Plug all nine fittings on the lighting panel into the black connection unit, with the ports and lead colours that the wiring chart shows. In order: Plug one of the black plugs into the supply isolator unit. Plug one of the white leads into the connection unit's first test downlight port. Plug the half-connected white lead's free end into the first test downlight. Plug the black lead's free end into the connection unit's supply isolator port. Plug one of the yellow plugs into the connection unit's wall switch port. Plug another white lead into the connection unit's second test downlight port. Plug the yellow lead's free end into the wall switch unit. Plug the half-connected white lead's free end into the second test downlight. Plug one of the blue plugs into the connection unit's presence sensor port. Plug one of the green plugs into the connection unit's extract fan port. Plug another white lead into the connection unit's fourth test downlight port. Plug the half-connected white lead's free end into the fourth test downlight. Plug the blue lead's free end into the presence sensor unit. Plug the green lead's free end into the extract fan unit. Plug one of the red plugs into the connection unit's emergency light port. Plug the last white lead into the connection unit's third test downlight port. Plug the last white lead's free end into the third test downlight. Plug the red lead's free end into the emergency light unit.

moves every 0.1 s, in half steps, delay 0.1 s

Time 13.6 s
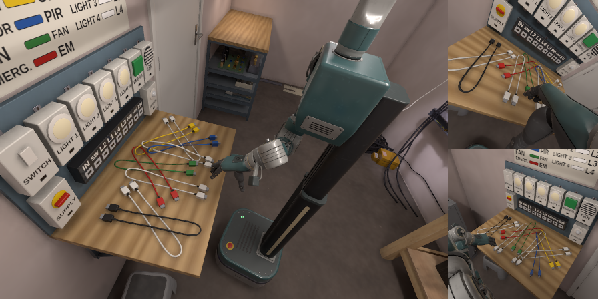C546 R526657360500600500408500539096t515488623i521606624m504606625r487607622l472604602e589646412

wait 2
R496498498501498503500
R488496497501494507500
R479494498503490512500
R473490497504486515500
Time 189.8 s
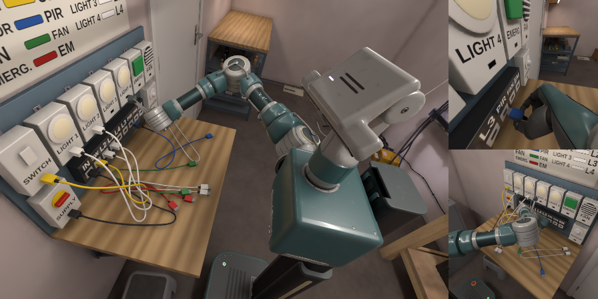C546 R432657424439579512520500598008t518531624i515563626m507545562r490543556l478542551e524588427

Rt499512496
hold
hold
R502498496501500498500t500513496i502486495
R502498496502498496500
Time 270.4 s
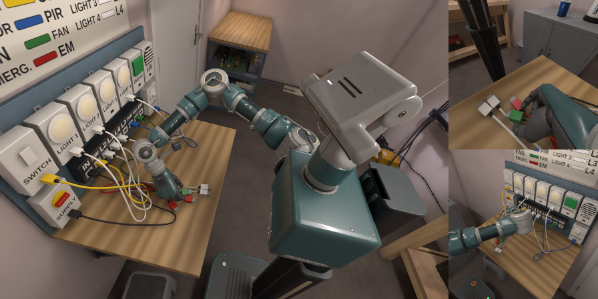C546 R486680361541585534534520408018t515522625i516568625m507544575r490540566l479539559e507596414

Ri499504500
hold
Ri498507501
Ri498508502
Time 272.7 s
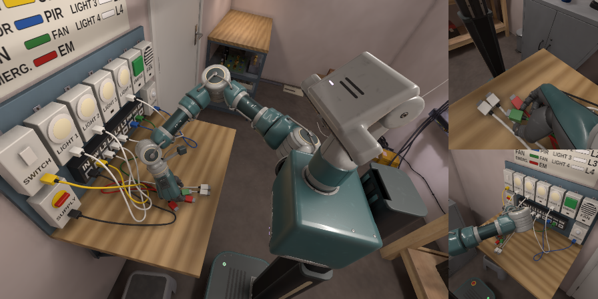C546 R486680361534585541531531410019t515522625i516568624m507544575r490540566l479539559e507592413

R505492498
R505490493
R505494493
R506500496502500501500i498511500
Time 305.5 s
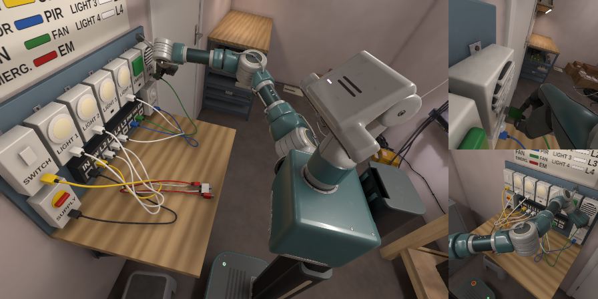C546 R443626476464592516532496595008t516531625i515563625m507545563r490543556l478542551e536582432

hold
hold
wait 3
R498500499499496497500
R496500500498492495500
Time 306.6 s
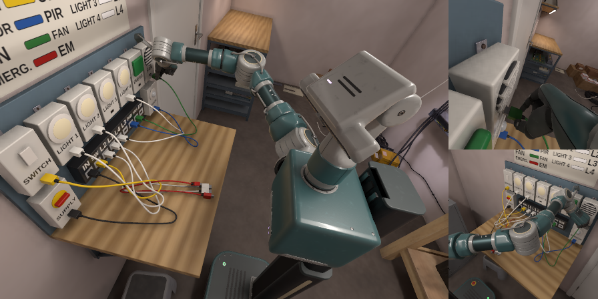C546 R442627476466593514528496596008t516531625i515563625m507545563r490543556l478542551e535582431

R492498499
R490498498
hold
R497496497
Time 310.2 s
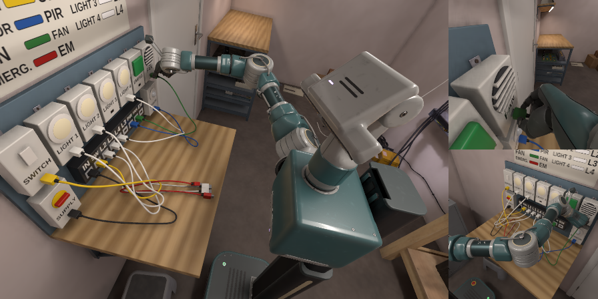C546 R438625476440578518527499596005t512537623i515568626m507545563r490543556l478542551e543586436

R500496496t502509497i502489497
R500496496501500498500t500500499i500501500
Rt500499500i500502500
Rt500499500i500502500
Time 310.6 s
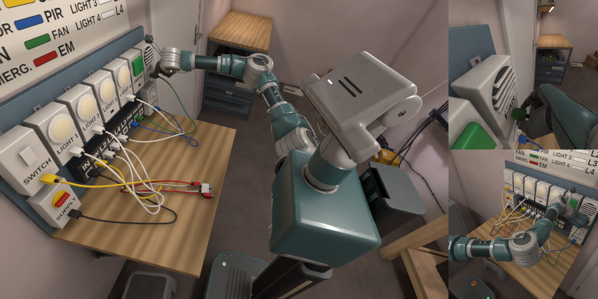C546 R438625476441578518527499596008t512534623i514570626m507545563r490543556l478542551e543586436

R503498497t501498500i501502500
Rt501498500i501503500
hold
Rt501495501i500499500m500499503r500499502l500499502
Ri500496500m500499507r500497503l500499503
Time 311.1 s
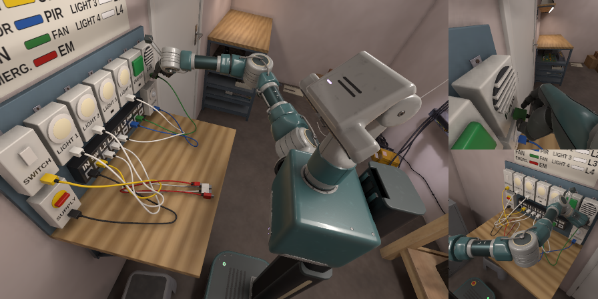C546 R438625476440578518527498596012t513532623i515573626m507545563r490543556l478542551e543586436

Rt502495501i500495500m499498507r500498506l501498505
R503498497i500497499m499500506r500499504l500499503
Ri500498499m499499503r500500503
R503498497i500498499m500500502r500500502l500500502
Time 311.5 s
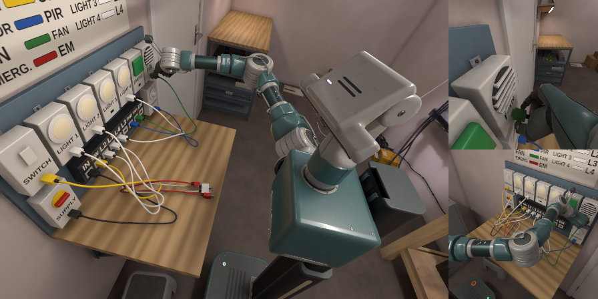C546 R438625476441578518527499596014t514527624i515569626m506543571r490540562l478540556e543586436

Rm500500502r500500502
Rr500500502
Ri499498500r500500502l501500501
R503498497501498503500
R511500496500496504500l500499501
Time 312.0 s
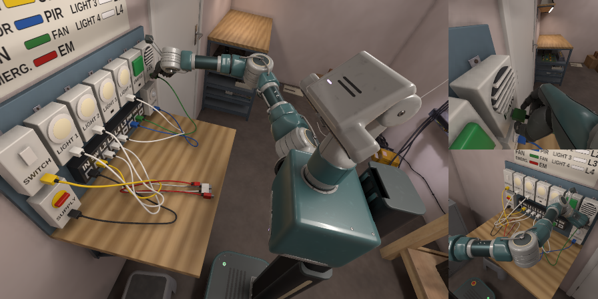C546 R438625476440578518527498596014t515527624i515568626m506543573r490540565l479540558e544586436

R517502496500494509500i500498500l500499501
R524504495502490512500
R526504496502490512500
R522504494500492511500i500499500
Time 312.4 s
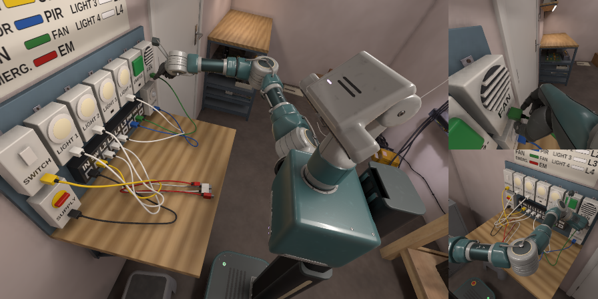C546 R442626476434574515521499598014t515527624i515567626m506543573r490540565l478539559e552589439

R513502495499494506500i500501500
hold
Rr500500501
Rm500500501l500500501
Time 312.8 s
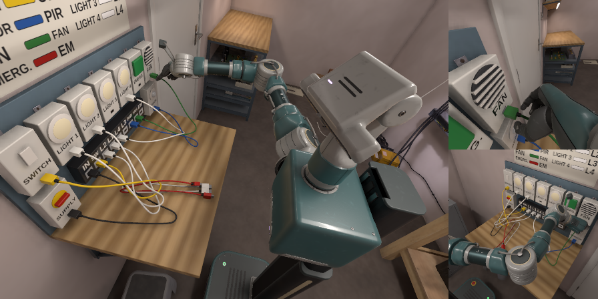C546 R443627475432572513519500598014t515527624i515568626m506543573r490540566l478539559e555590440

Ri500499500
R503498497t500505500i500494500
hold
Ri500494500
Rt500504500i501493500
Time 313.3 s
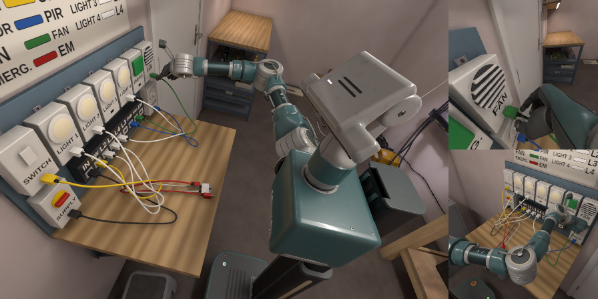C546 R443627475432572513519500598007t515531624i515562626m506543574r490540566l478539560e555591440

Rt500504500i501494500
Rt500504500i501493500
Rt500504500i500496500
Rt500504500i500499499
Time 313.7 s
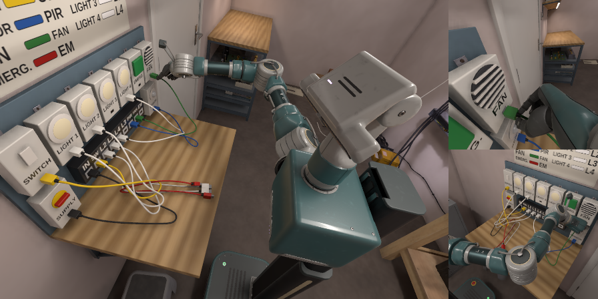C546 R443627475432572513519500598000t515536624i516557626m506543574r490540566l478539560e555591440

Rt500504500
Rt500505500
Rt501505498i502490498m500500499r500500499l501500499
Rt502512495i503483495m500500497r500500497l501500497
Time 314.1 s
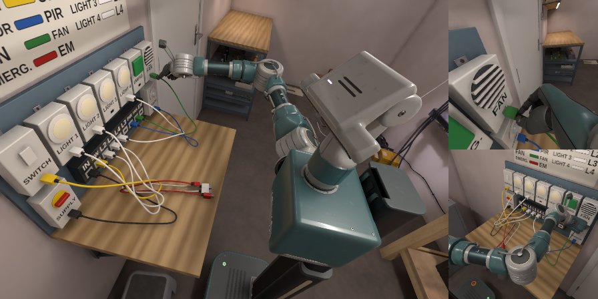C546 R443627475432572513519500598000t515539625i516557626m506543574r490540566l478539560e555590440

Rt502518492i504476491
Rt501514495i502483494m500500497r500500497
Rt500508498i501490497m500500497r500500497l500500498
Rt500507498i501491497m500500497
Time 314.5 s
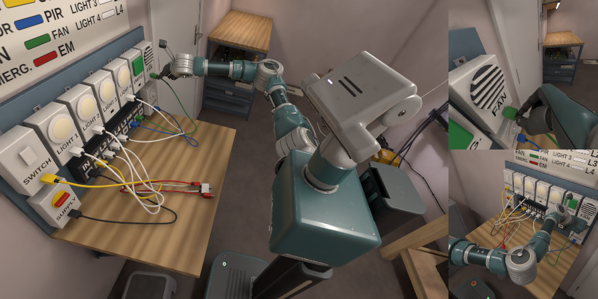C546 R444627475432572513519500598000t515538624i516554626m506543570r490540562l479539556e555590440

Rr500501498l500501499
Rr500501500
R502496496
R501492498
R498490499
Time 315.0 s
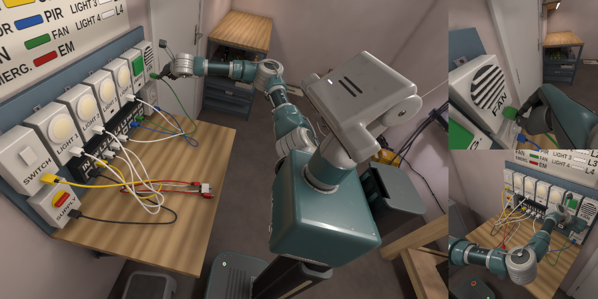C546 R444626475432572513519500598000t515538625i516554626m506543568r490541561l479540555e555590440

R493490497
R487494494
R482496492
R478496490
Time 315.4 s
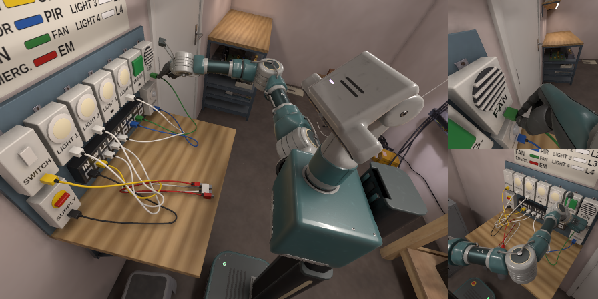C546 R443626476432572513520500598000t514538624i516554626m506543568r490541561l479540555e553590439

R474494489501498503500
R472494490
R475498491
R477500488m500500501
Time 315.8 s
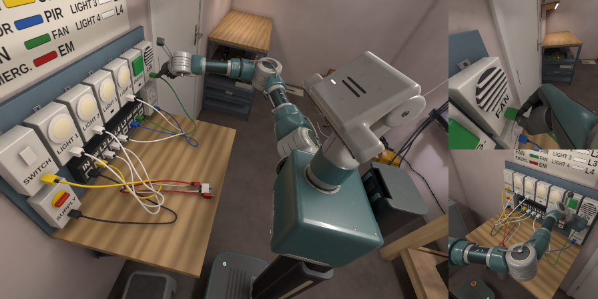C546 R442625476432572514520500598000t514540624i516555626m506543568r490541561l479540555e552589439

hold
R481502489
R487500494
R494500498
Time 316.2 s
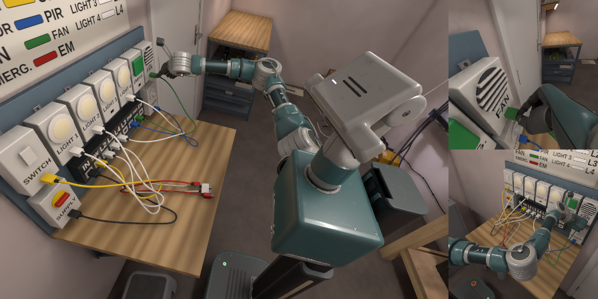C546 R442625476432572514520500598000t514541623i516556626m506543569r490541561l479540555e552589439

R501500498
R503500499
hold
hold
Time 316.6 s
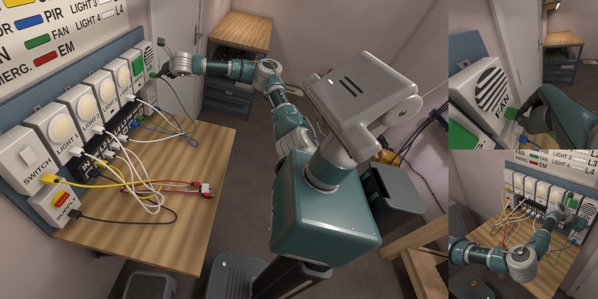C546 R442625476431572513519500598000t514541624i516556626m506543569r490541561l479540555e553590439

hold
Rt501503499i501491497
R501496494t501496500i501500499m500500502r500500502l500500502
R512488492t500487501i499511500m500500504r500500503l500499503
R527480488t500483501i499515499m500500505
R552474477500508500500i499515499m500500502r500500502l500499503
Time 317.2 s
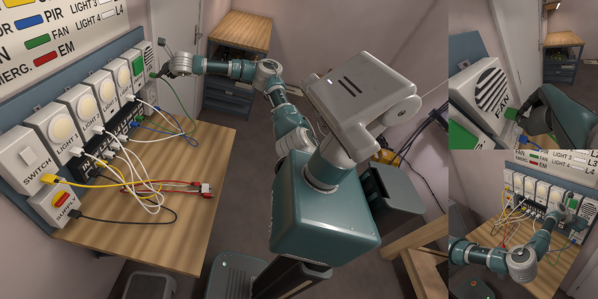C546 R443624475431572513518500598004t515533624i516560626m506543572r490541564l479540558e556591440

R566478459499518497500i499508500m500500501r500500502
R569496427497536492500e503490499
R564518399497552488500e465476491
R561530380495562487500i500499500e437466484
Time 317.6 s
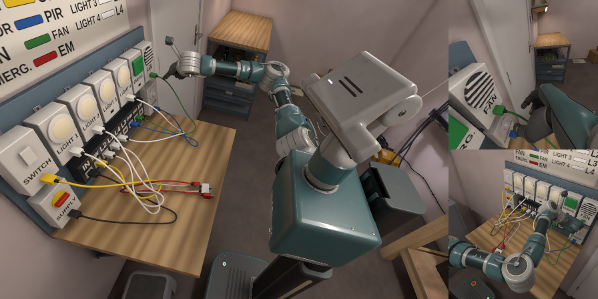C546 R457622465437574523536501593020t515523625i515572626m506543574r490541566l478539560e558589440

R562536378493566486500
R561538380489568484500e411466470
R558542381487568484500e403436451
R554544380486572481500e399416432
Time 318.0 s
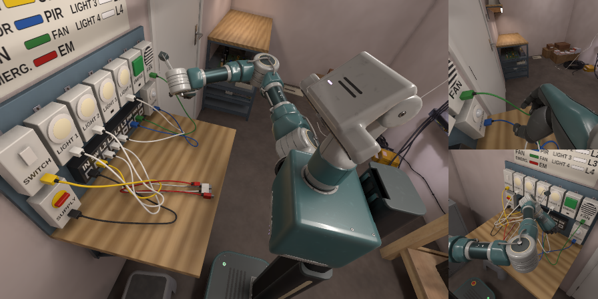C546 R469630442460581543573500568020t515523625i515571626m506543574r490541566l478539560e541581434

R552544381485576480500e402428425
R547550381481578479500e410468435
R542554383476580481500e426506455
R541558385473580482500e444530473
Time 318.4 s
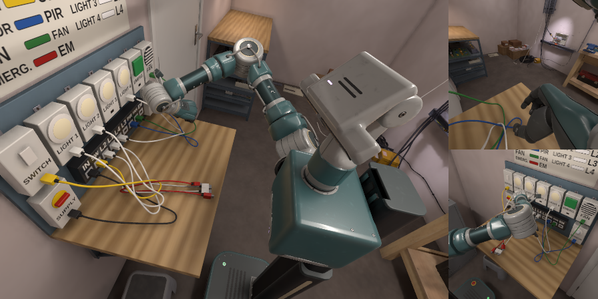C546 R480640418495588546597494523020t515523625i515571626m506543574r490541566l478539560e523572421

R539560386470578483500e461544490
R532560392469572482500e470552498
R525560397468566479500e476554500
R515562404466560479500
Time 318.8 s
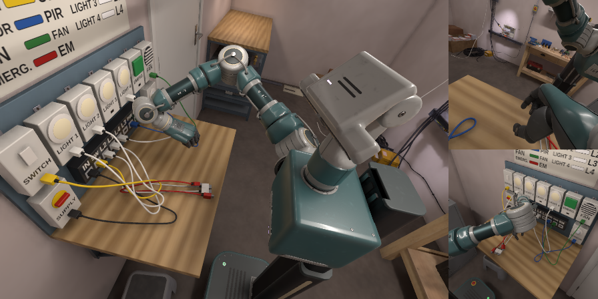C546 R488652395525594523595481474020t515523625i515571626m506543574r490541566l478539560e516581419

R508562412465554476500
R502562420463546475500
R499560428462538477500
R498550440469530482500
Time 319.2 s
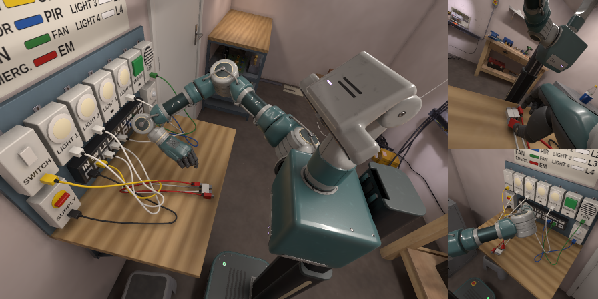C546 R490664377544589488575456451020t515523625i515571626m506543574r490541566l478539560e512595419

R499536458477522488500
R501518477487512494500
R502508490
hold
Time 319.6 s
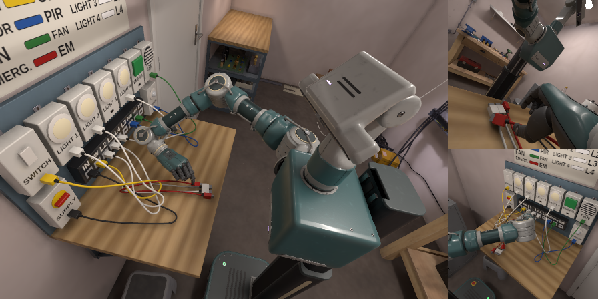C546 R490670369548583470565444449020t515523625i515571626m506543574r490541566l478539560e511602419

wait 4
R501500498
hold
hold
hold
R505504504501500503500
R510510513499500506500
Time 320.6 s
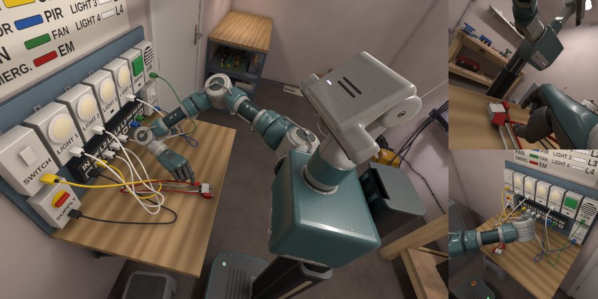C546 R490671369547583470565444449020t515523625i515571626m506543574r490541566l478539560e511602419

R517518521500500511500
R521526522501500513500
R520528513
R517526501500502504500
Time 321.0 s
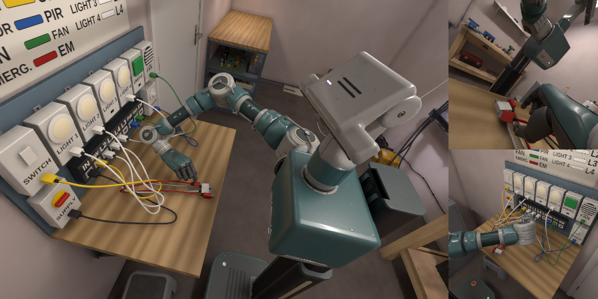C546 R493675373541586470569449449020t515523625i515571626m506543574r490541566l478539560e516603423

R514522493
R511516494e508520506
R508508497e507518505
R505502498
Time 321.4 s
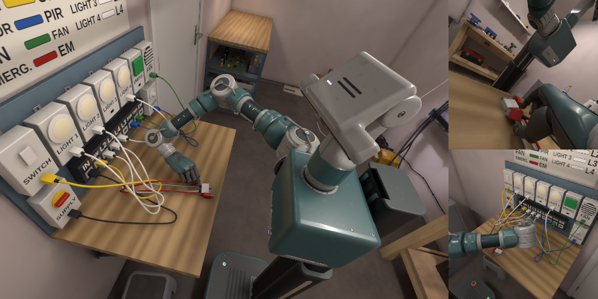C546 R495680373540587470569450448020t515523625i515571626m506543574r490541566l478539560e517606424

hold
hold
R499500497494492493500t500504500i500496500
R496500498490486487500t500506500i500493500
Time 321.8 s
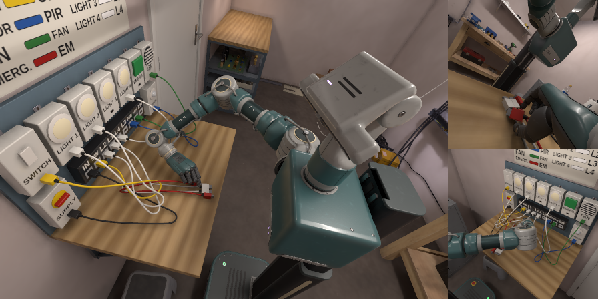C546 R496680373540586470569449449020t515523625i515571626m506543574r490541566l478539560e516606423

R496500498491490490500t500506500
R501498498t500506500i500493500
R504484500t500505500i500493500
R503468499502498501500t501505498i501493498l501500499
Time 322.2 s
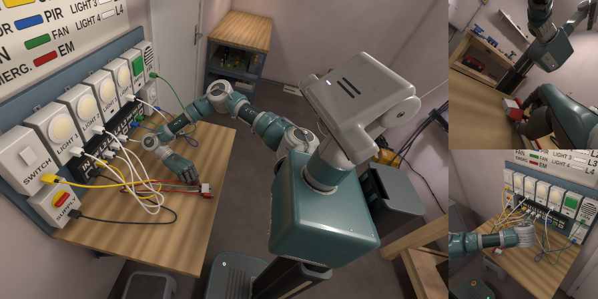C546 R495679373547582468569443455011t515529625i515565626m506543574r490541566l478539560e514608421

R500446500508494501500t502516495i503483494m500500498r500500498l501500498
R499432502517488505500t503527489i505474488m500500497r500500497l501500497
R499434506528476512500t503530488i505472487
R500448511538466519500t503530488i505471487m500500497r500500497l501500497
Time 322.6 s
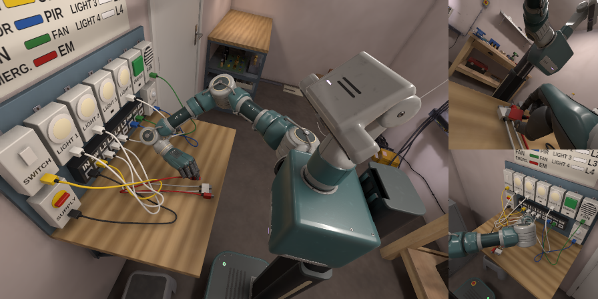C546 R495670374547585475572447455008t515530624i515562625m506543572r490541564l479539558e515602422

R501454513542458523500m500500497r500500497
R500456520543454525500m500500497l500500497e487430475
R498456530541448526500m500500497r499500497
R491456540535442526500
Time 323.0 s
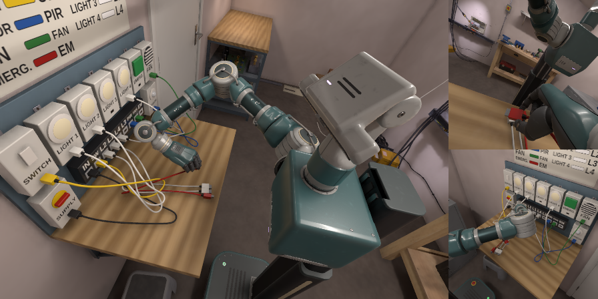C546 R494659380532593517592474470008t515530624i517562626m506543568r491540560l479539555e513585417

R486456553528436525500m500500497r500501497l500501498
R478456565523434523500
R476458575519432521500m500500497r500501498
R474458580517432521500e548464525
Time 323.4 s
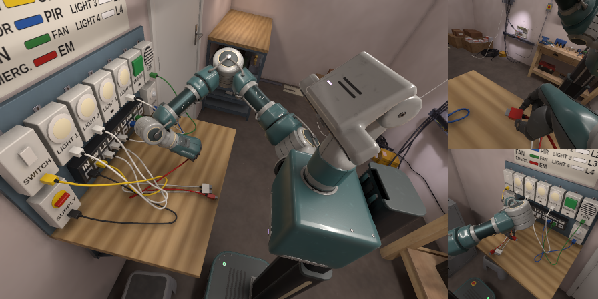C546 R489650393501591542599494511008t515530624i517562626m507543565r490541558l479540552e517576418

R473458582515430522500m500501498r499501499l500501499
R472458584513430521500
R475462587508428521500
R478464591506428520500
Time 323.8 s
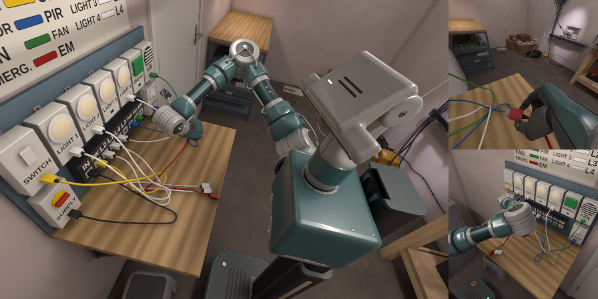C546 R482642410466584542582505557008t515530624i517562626m506544563r490542557l478541551e534572427

R487470595503430519500
R494480593500432515500
R486502588498440510500
R470522579498450506500e604602526
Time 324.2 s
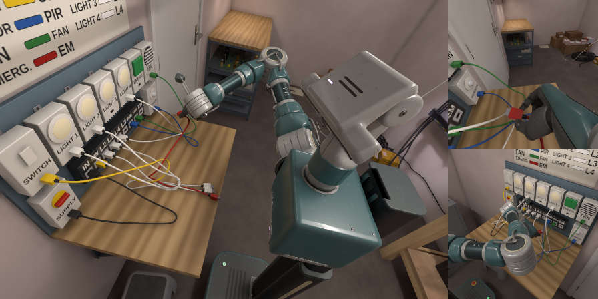C546 R478637429441579518545513588008t515530624i517562626m506544563r490542557l478541551e565587440

R441542561498464504500e531564509
R415558546499476502500t504529488m500501500r500501499l500501499e477524503
R399568532500486500500e427506497
R396570524500492500500e414498491
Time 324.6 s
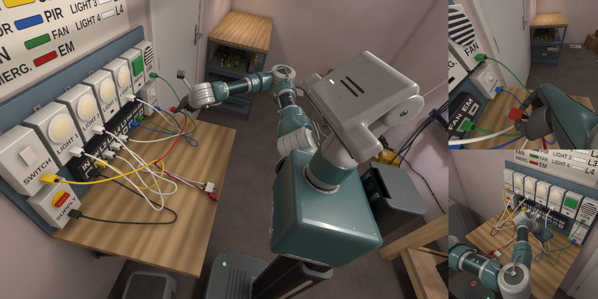C546 R464646440437578503523515596008t516530624i517562626m506545563r490543556l478542551e562594441

R402560519499494502500
R411542518
R431522514
R453510508
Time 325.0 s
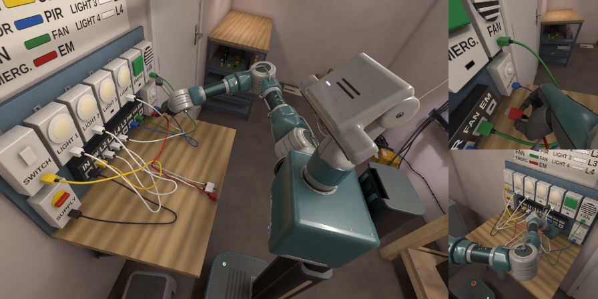C546 R444657444437578501519515597009t516530624i517562626m506545563r490543556l478542551e545593437

R477502503
hold
hold
hold
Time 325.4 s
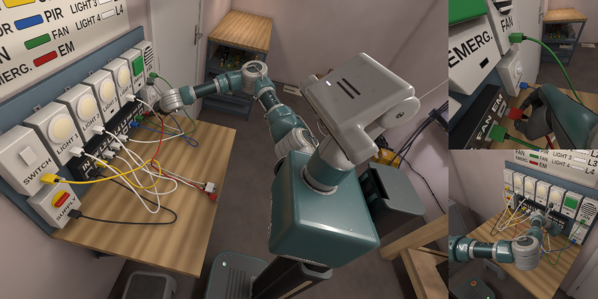C546 R439657445437578501520515597009t516530624i517562626m506545563r490543556l478542551e542593436

R499500502t503528489i504472487
R496502505498498499500t503527490i503473488
R496502505t503526490i504474489
R497502503t502525491
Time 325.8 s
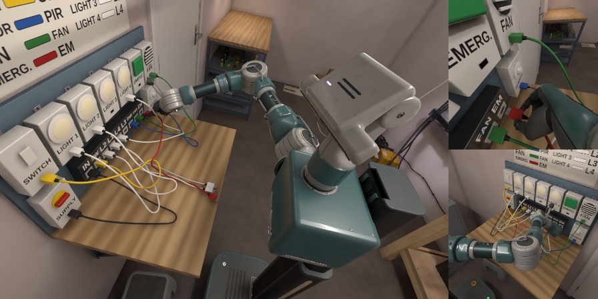C546 R438658446437578500519516597009t517530624i516562626m507545563r490543556l478542551e542593436

Ri504475490
R500498500
hold
Rt500524491i504476490
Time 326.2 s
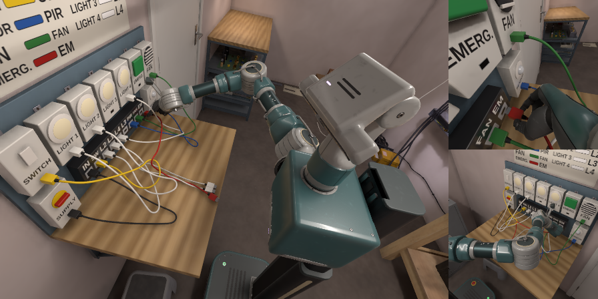C546 R438658447437578499519516597009t518530624i515562626m507545563r490543556l478542551e541593436

hold
hold
R502498496502498501500
hold
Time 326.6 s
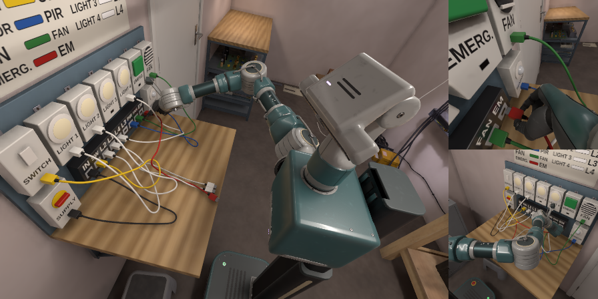C546 R438658447437578499519516597009t517530624i515562626m507545563r490543556l478542551e541593436

R503498497504496500500
R502498496507494499500
R502498496509494500500
R502498496508494501500
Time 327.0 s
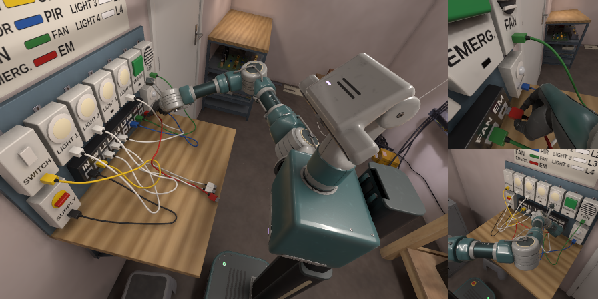C546 R438658447437578500516512598009t517530624i515562626m507545563r490543556l478542551e541593436

R502498496506494501500
R502498496506494501500t499523492
R500498496506496501500
R502500496504496500500
